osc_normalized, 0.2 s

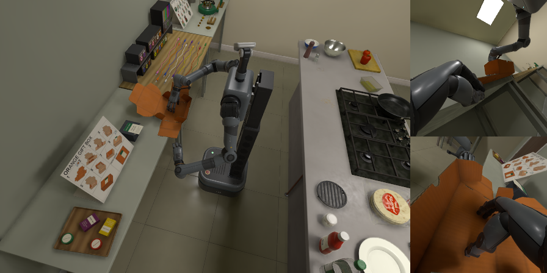R 493 -30 878, 2 1 -100, 16 99 1, 81, tips 16 -2 124, 28 96 125, 6 96 124, -17 97 121. L 379 281 819, 42 -83 -37, -17 33 -93, 0, tips 16 -40 123, 24 -51 125, 6 -50 125, -13 -51 121. Base. Camera 59 1212 2161, 8 -62 -78, -97 -22 7

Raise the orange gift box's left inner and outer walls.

[0.000, 0.000, 0.000, 0.000, 0.000, 0.000, -0.70, 0.000, 0.000, 0.000, 0.000, 0.000, 0.000, 0.000, 0.000, 0.000, 0.000, 0.000, 0.000, 0.000, 0.000, 0.000, 0.000, 0.000, 0.000, 1.00, 0.000, 0.000, 0.000, 0.000, 0.000, 0.000, 0.000, 0.000, 0.000, 0.000, 0.000, 0.000, 0.000, 0.000, 0.000]
